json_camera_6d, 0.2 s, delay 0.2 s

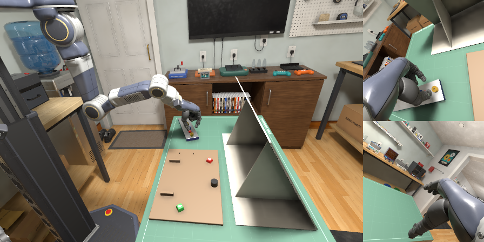R -210 154 208, 61 79 8, 62 -41 -67, 96, tips 15 -12 123, 21 106 124, 4 106 125, -13 107 122, -28 104 102. L 47 24 784, 10 85 52, -91 29 -30, 11, tips 15 -28 124, 15 -66 125, 7 -43 74, -10 -41 65, -22 -39 59. Base. Camera 471, -7 -87 -49
{"right": {"position": [-0.210, 0.154, 0.208], "rotation": [0.490, -0.462, 0.739, 0.619, -0.413, -0.668], "gripper": 0.096, "thumb": [0.015, -0.012, 0.123], "index": [0.021, 0.106, 0.124], "middle": [0.004, 0.106, 0.125], "ring": [-0.013, 0.107, 0.122], "little": [-0.028, 0.104, 0.102]}, "left": {"position": [0.047, 0.024, 0.784], "rotation": [0.404, 0.438, -0.803, -0.909, 0.291, -0.299], "gripper": 0.011, "thumb": [0.015, -0.028, 0.124], "index": [0.015, -0.066, 0.125], "middle": [0.007, -0.043, 0.074], "ring": [-0.010, -0.041, 0.065], "little": [-0.022, -0.039, 0.059]}, "base": [0.000, 0.000, 0.000]}

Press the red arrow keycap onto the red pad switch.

{"right": {"position": [-0.210, 0.154, 0.208], "rotation": [0.490, -0.462, 0.739, 0.619, -0.412, -0.668], "gripper": 0.096, "thumb": [0.015, -0.012, 0.123], "index": [0.021, 0.106, 0.124], "middle": [0.004, 0.106, 0.125], "ring": [-0.013, 0.107, 0.122], "little": [-0.028, 0.104, 0.102]}, "left": {"position": [0.082, 0.075, 0.689], "rotation": [0.649, 0.339, -0.681, -0.757, 0.378, -0.533], "gripper": 0.011, "thumb": [0.015, -0.028, 0.124], "index": [0.016, -0.065, 0.125], "middle": [0.007, -0.043, 0.074], "ring": [-0.010, -0.040, 0.066], "little": [-0.021, -0.040, 0.059]}, "base": [0.000, 0.000, 0.000]}
